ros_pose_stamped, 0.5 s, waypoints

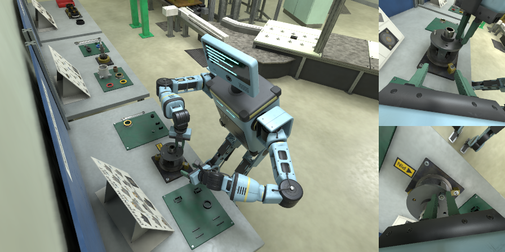R 451 5 134, 1 1 -100, -78 62 0, 21. L 483 155 122, 12 -85 -51, -99 -14 0, 64. Base. Camera 900 770 1134, -40 -60 -69, -86 51 5
right_pose: {position: {x: 0.4508, y: 0.0053, z: 0.1338}, orientation: {x: -0.433, y: 0.901, z: 0.001, w: 0.004}}
right_gripper: {position: 0.0211}
left_pose: {position: {x: 0.4825, y: 0.1547, z: 0.1224}, orientation: {x: 0.657, y: -0.569, z: 0.373, w: 0.324}}
left_gripper: {position: 0.0642}
base: {forward: 0.0000, left: 0.0000, turn_left: 0.000}

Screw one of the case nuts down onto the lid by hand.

right_pose: {position: {x: 0.4507, y: 0.0053, z: 0.1337}, orientation: {x: -0.390, y: 0.921, z: 0.001, w: 0.004}}
right_gripper: {position: 0.0002}
left_pose: {position: {x: 0.4825, y: 0.1548, z: 0.1223}, orientation: {x: 0.657, y: -0.569, z: 0.373, w: 0.324}}
base: {forward: -0.0002, left: -0.0001, turn_left: 0.000}
